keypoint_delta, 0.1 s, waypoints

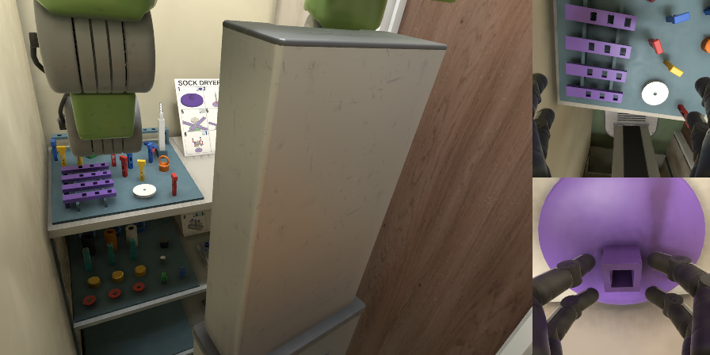R 132 575 1231, 19 98 8, -42 0 91, 45, tips 18 -30 146, 18 31 147, -18 31 147, -18 -30 146. L -433 391 931, 0 100 0, 81 0 58, 126, tips 18 74 147, 18 -74 147, -18 -74 147, -18 74 147. Base. Camera 1469, 6 49 87, 99 -13 0

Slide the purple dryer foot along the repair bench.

R500507500497499504501499496t500500500i500499499m500499499r500500500 L500500499499500501499500501
